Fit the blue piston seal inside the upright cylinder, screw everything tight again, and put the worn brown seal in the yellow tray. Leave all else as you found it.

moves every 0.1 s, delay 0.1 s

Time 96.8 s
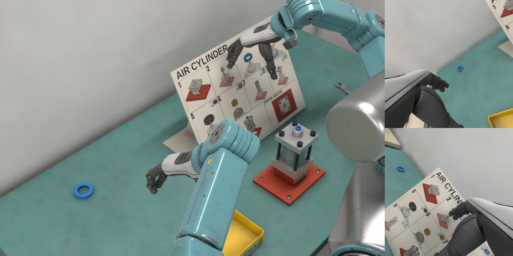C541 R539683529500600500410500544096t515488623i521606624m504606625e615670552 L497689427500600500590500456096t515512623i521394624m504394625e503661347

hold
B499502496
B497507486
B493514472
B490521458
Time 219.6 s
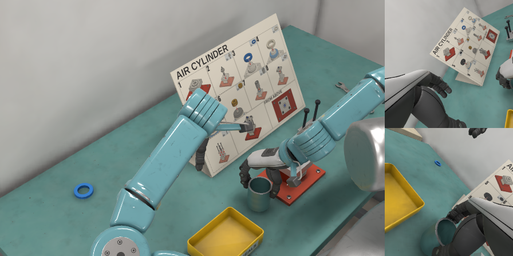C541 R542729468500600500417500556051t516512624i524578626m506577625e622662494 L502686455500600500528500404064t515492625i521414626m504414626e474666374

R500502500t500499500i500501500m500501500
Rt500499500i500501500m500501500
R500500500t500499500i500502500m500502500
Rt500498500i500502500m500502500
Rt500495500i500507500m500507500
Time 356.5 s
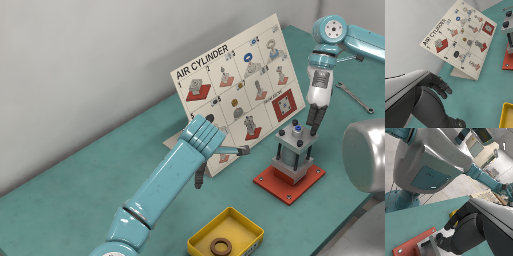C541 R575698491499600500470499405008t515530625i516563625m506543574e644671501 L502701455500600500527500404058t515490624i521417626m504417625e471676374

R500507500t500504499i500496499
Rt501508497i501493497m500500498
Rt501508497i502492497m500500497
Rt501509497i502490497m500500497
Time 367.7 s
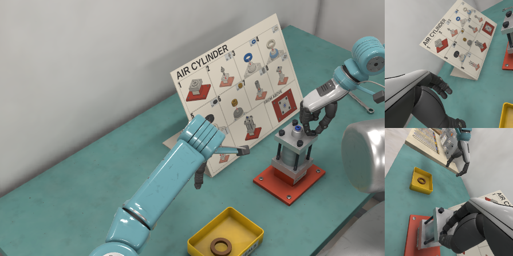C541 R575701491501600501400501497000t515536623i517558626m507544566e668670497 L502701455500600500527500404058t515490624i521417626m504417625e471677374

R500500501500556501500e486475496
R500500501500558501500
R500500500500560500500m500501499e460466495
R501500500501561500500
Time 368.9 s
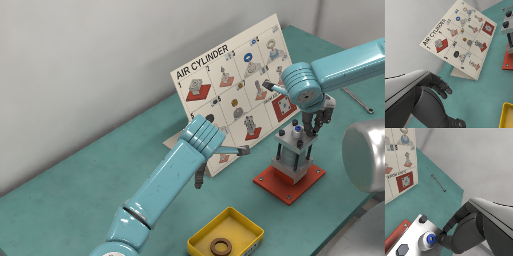C541 R575701491500600500584500555002t516534624i516557625m507545563e623637478 L502701455500600500527500404058t515490624i521417626m504417625e471676374

R500500501500530500500t502507498i501493498
R500499500500518500500t501500500i501500500
R500499500500495500500t500499500i500501500e500496496
R500500501500465500500t501498500i500501500
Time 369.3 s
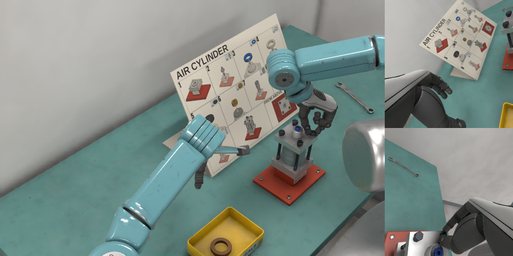C541 R575701491500600500600500510003t515534624i517558626m507545563e618640478 L502701455500600500527500404058t515490624i521417626m504417625e471676374

R500500500500445501500t500498500i499502500
R500500500500439501500t500497500i499502500
R500500500500438500500i500503499e539493507
R500500500500438500500
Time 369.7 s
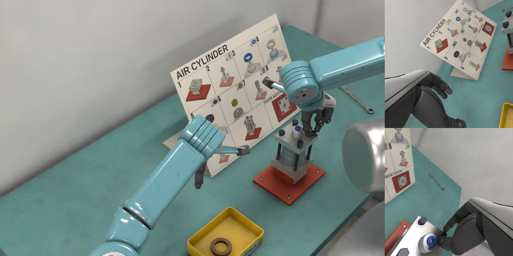C541 R575701492500600500573500568007t516531624i516560626m507545563e626636479 L502701455500600500527500404058t515490624i521417626m504417625e471677374

R500499499500438500500i500503500m500500502
R500500500500439500500i499502500m500498504e556522523
R500500500500439500500m500499507
R501500500499439500500i499501500m500500505
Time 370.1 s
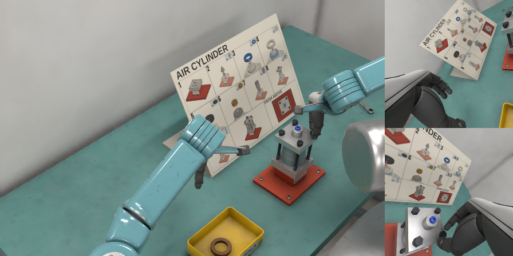C541 R575701491501600500481500598009t515530624i516564625m507544566e652643488 L502701455500600500527500404058t515490624i521417626m504417625e471677374

R501500500499440500500m500500503
R501501501499443500500m500500502e541535509
R500501501499446501500m500500502
R499500501499448501500m500500502
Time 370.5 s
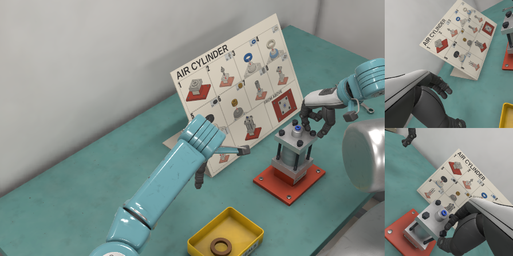C541 R575701491501600500419501558010t515530624i515564625m507544570e666654492 L502701455500600500527500404058t515490624i521417626m504417625e471677374

R499500501499448500500m499500502e501539515
R499501500499446500500m499500502e485542518
R500502500499443499500m500500502
R500502500499440499500m500500502
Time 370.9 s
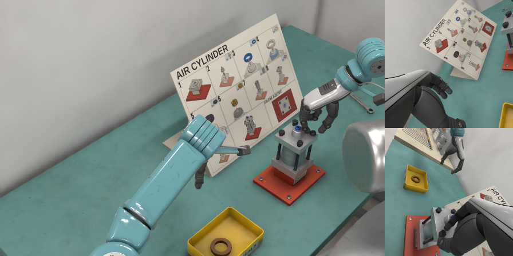C541 R575701492500600501403500476009t515530624i515563625m506543573e665672499 L502701455500600500527500404058t515490624i521417626m504417625e471676374

R499501499499439499500
R499501499499444499500t500503500i501496500
R499501499499452499500
R500501499499468499500t499503500i500495500
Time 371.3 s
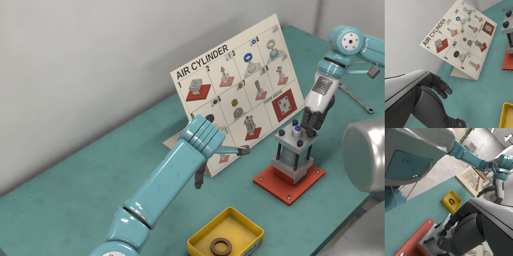C541 R575701492499600501451501413008t516531624i516563625m506543574e647676502 L502701455500600500527500404058t515490624i521417626m504417625e471677374

R500501499499486499500t499503501i499500500
hold
Rt500499500i500498499
Rt501504498i501492498m500500499
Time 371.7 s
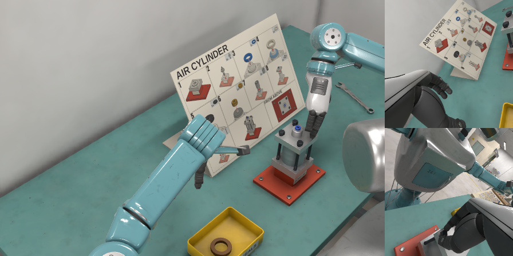C541 R575701492499600500470500405004t515534625i515562626m506544574e643677502 L502701455500600500527500404058t515490624i521417626m504417625e471677374

R500500500500508499500t501509497i502487497m500500497e509496499
R500500500500530499500t502513496i503484495
R501500501501551500500m500500497
R501500501500561500500m500500497e552493493
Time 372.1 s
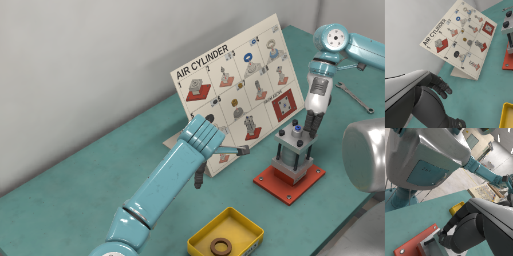C541 R575701491501600500445501417000t515536624i516558625m506544572e653676501 L502701455500600500527500404058t515490624i521417626m504417625e471676373

R501500501500561501500m500500497
R501500501500558501500m500500497
R501500501500556501500m500500497e526483489
R501500501500555501500
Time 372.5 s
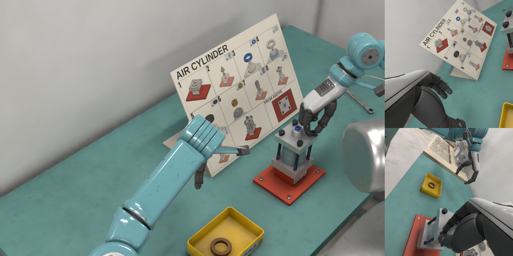C541 R575701491501600501403501477000t515536624i517558625m506544569e666672498 L502701455500600500527500404058t515490624i521417626m504417625e471677374

R501500500500555501500m500500497
R500500500500556501500
R500500500500558501500m500500497e473469496
R500500501500560500500
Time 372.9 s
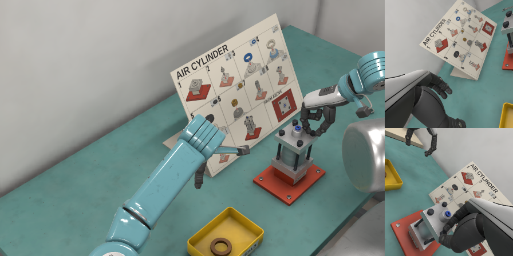C541 R575701491501600499421501561000t515536624i517558625m506544565e663660495 L502701455500600500527500404058t515490624i521417626m504417625e471677374

R500500501501561500500
R500500500501562500500m500501499e445470489
R500500500501562500500e446463478
R500500500501562499500e448464472
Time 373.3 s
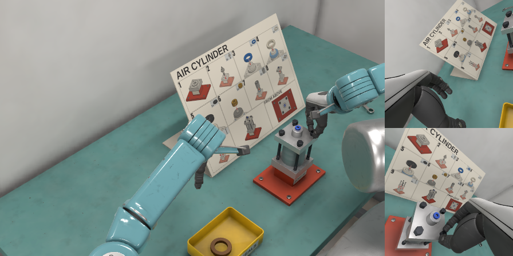C541 R575702491500600499497501600001t515535624i517558625m506544563e642646490 L502701455500600500527500404058t515490624i521417626m504417625e471677374

R500500500501562499500e452471471
R500500501500562500500e456479471
R500500501501562500500e462491478
R500500501501555500500
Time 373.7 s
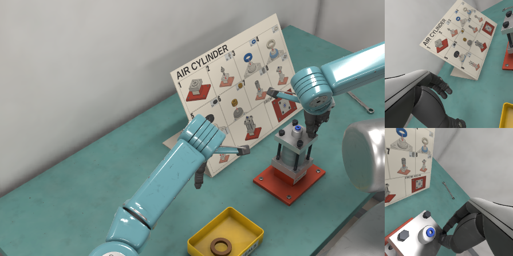C541 R575701491500600499577501564001t515535624i517557625m506545563e623637478 L502701455500600500527500404058t515490624i521417626m504417625e471677374

R500500501500544500500t503513496i501488496
R500500500500531500500t502507498i500494498
R500499500500518500500t501500500i501500500e494501498
R500497501500495500500t501499500i501501500
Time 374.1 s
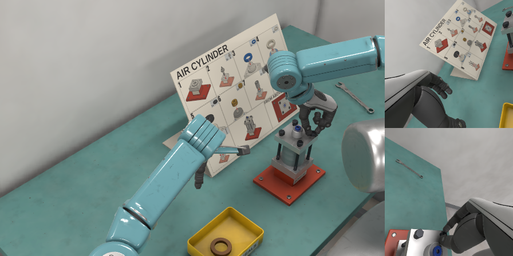C541 R575701491500600500599500514002t514535624i516558625m506545563e618640478 L502701455500600500527500404058t515490624i521417626m504417625e471677374

R500493501500468500500t500498500i500501500
R500490500500450500500t500497500i499502500
R499488499500444500500t500496500i499504500m500499503e529486499
R495486500500443500500i499504500m500500504e534488501
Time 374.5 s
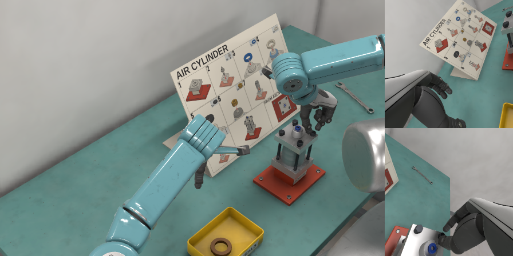C541 R575698492500600500583500556005t514532624i516560625m506545563e625635477 L502701455500600500527500404058t515490624i521417626m504417625e471677374

R490485500500443500500i499503500m500497506e535494505
R487488500500443500500i499502500m500499506e536501509
R486494500499443500500m500500504e537509515
R486499500499443500500m500501504e536524525
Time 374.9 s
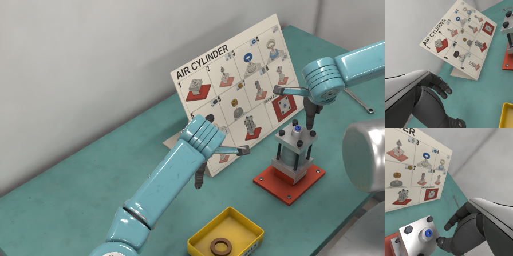C541 R570693492500600500515500599008t515530624i515564625m506543570e640635481 L502701455500600500527500404058t515490624i521417626m504417625e471677374

R486500500500443501500m500501503
R486501501500444501500
R486501500499444500500m500500502
R486501500499444500500e519533518
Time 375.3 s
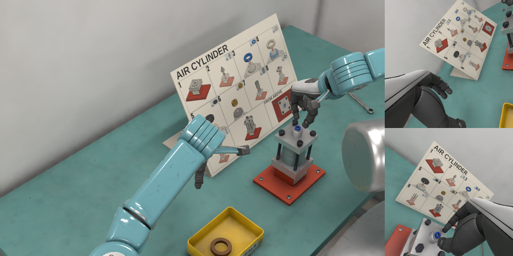C541 R565693491500600500446500584009t515530624i515564625m507544573e650645489 L502701455500600500527500404058t515490624i521417626m504417625e471677374

R486501501499444500500e509530515
R487501501499445500500e499529514
R486501501499446500500e485529514
R487503501499446501500e474529513
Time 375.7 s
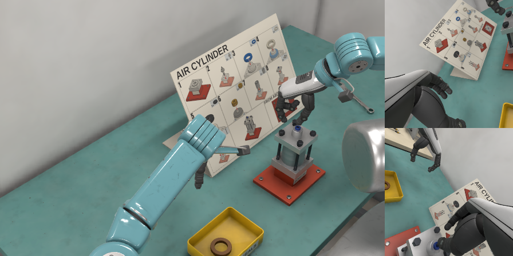C541 R559693491501600501400501509009t515530624i515564625m507543574e651660497 L502701455500600500527500404058t515490624i521417626m504417625e471677374

R492509500499444500500e467527510
R496513500499443500500e461524506
R498514500500443500500
R499513500500443500500
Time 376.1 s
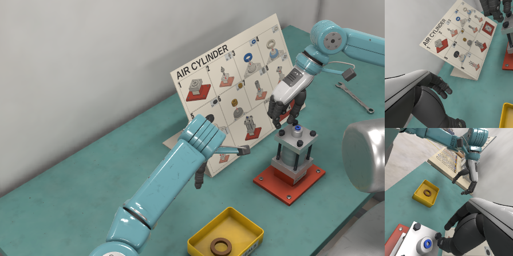C541 R556696491501600500418501443009t515530624i515564625m507543574e641668500 L502701455500600500527500404058t515490624i521417626m504417625e471677374

R500512500500442500500e445505488
R500509500500446500500t500503500i500496500e447498483
R500505499501457500500t501504500i501495500e457496483
R500504500501471499500i501495500e472496485
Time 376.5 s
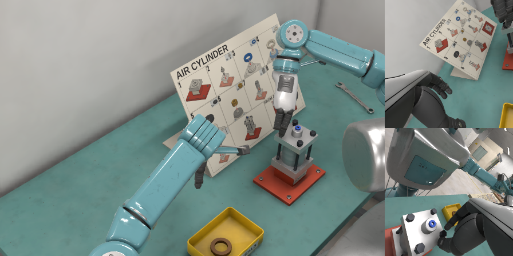C541 R556700491499600499493499400007t515531624i515562626m507543574e615672494 L502701455500600500527500404058t515490624i521417626m504417625e471677374

R500501500502486499500t500503501
R501500500t500499500i500497499
Rt501505498i501492497m500500499
Rt501511496i502487496m500500497
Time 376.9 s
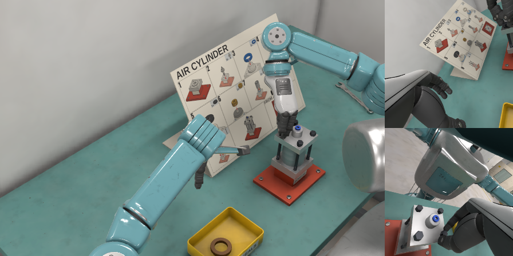C541 R556701491500600500512500401004t515533625i516560626m507543574e612671492 L502701455500600500527500404058t515490624i521417626m504417625e471676374

R500500501500502500500t501512496i502486495
R500500501500520500500i502486495m500500497
R500500501500544500500m500500497
R500500502500559500500m500500497e562499520
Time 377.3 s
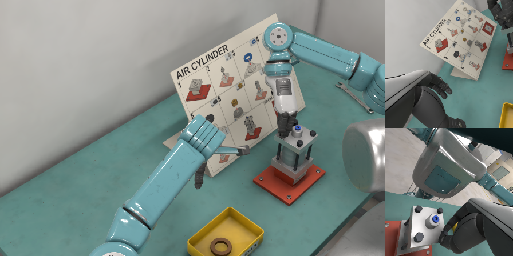C541 R556701491500600500501500400001t516535623i516559625m507543571e615671493 L502701455500600500527500404058t515490624i521417626m504417625e471676374

R500500502500563500500m500500497
R500500501500563500500m500500497
R501500502500562501500e552483500
R501499501500559502500t502510497m500500497e543471492 Le500501501
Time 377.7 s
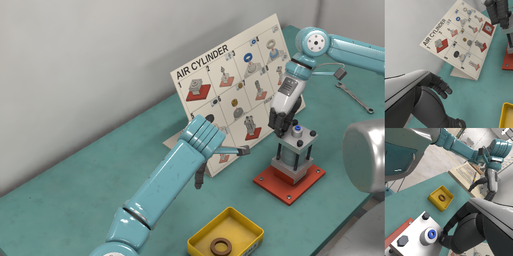C541 R555701491502600501418502442001t514535623i516558625m507544567e644667500 L502701455500600500527500404058t515490624i521417626m504417625e471677374

R501499501500554502500
R501500501499551502500e516465485
R501500501499550501500m500501498
R501499501500550501500
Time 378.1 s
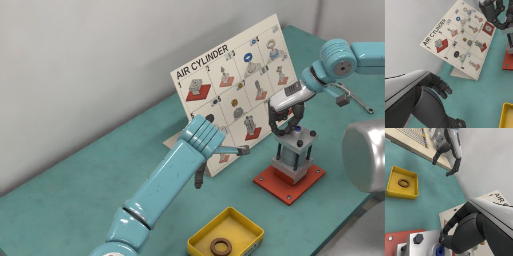C541 R555701491501600500400501507001t515535623i516558625m507544565e651657496 L502701455500600500527500404058t515490624i521417626m504417625e471677374

R500500501500553500500e480464479
R500500500501557500500
R500499500501560500500
R500499501501562500500
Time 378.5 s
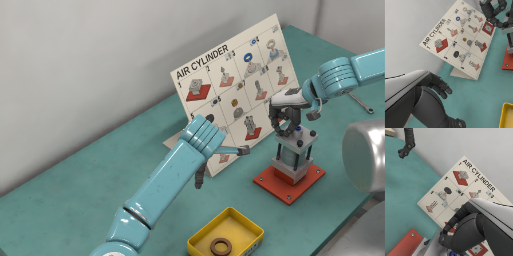C541 R556701491501600499441501581001t515535623i516558625m507545563e639640485 L502701455500600500527500404058t515490624i521417626m504417625e471677374

R500499501501562500500
R500500500501562500500e447503484
R500500500501562500500
R500500500500561500500
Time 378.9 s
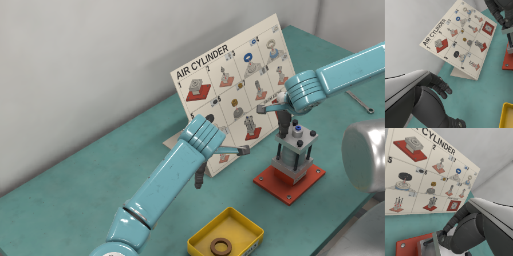C541 R556701491500600500526500596002t514534624i516557625m507545563e617639477 L502701455500600500527500404058t515490624i521417626m504417625e471677374

R500500500500553500500t504513496i502490496
R500500500500542500500t504511497i502491497e474521500
R500499500500528500500t502505499i501496499
R500499501500515500500t500499500i499500500
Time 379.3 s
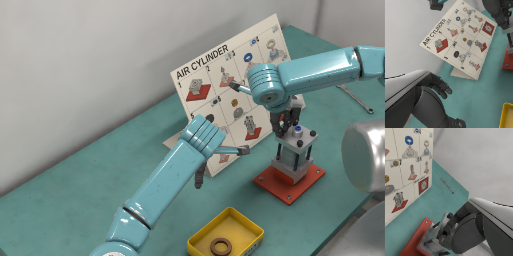C541 R556701491500600500579500561002t514534624i517557625m507545563e607644475 L502701455500600500527500404058t515490624i521417626m504417625e471677374

R499499501500489500500i499501500e505494499
R500500501500461500500t500498500e523480500
R501500500500444500500t500498500i500501500
R501500500500439500500t500498500i500502500
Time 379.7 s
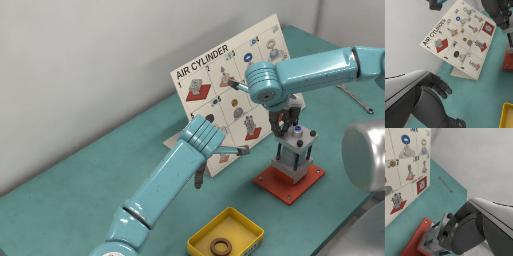C541 R555701491500600500571500570005t514532624i516559625m507545563e609643475 L502701455500600500527500404058t515490624i521417626m504417625e471677374

R500500500499438500500i500502499
R500500500499438500500
R500500499500438501500i499502500m500499503
R500500500500438501500t501499500i500502501m500500504e554520524
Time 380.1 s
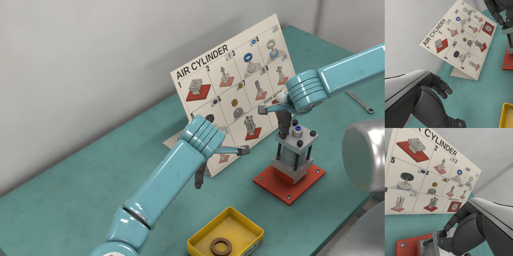C541 R556701491501600499490501599008t514530624i516561624m507545563e628641484 L502701455500600500527500404058t515490624i521417626m504417625e471677374

R500500500499440500500i500502501m500498506
R500500500499443500500m499500507
R500501501499446500500i499501500
R500500502499449501500m500501504e516527512
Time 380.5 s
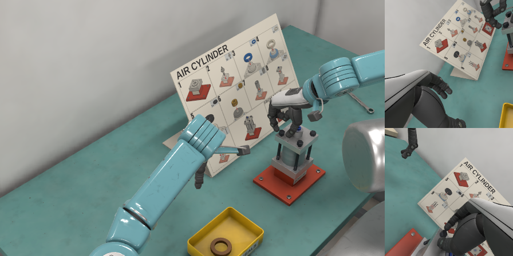C541 R556701491501600500412501548009t515530624i516563625m506543571e650655495 L502701455500600500527500404058t515490624i521417626m504417625e471677374

R500500502499451501500m500500502
R501500502499451500500m500500502
R501502502499448499500e481527510
R500502502499444499500t497495501
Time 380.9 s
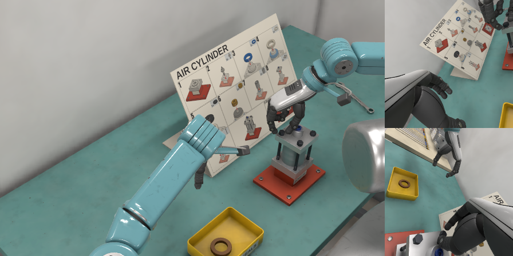C541 R556701491500600501402501478006t516533623i515564625m506543574e647665499 L502701455500600500527500404058t515490624i521417626m504417625e471677374

R500501500499441500500
R500501499499439500500t499498501e446513497
R499501499499438499500t501500500
R499500499499443499500t501506500i501495500
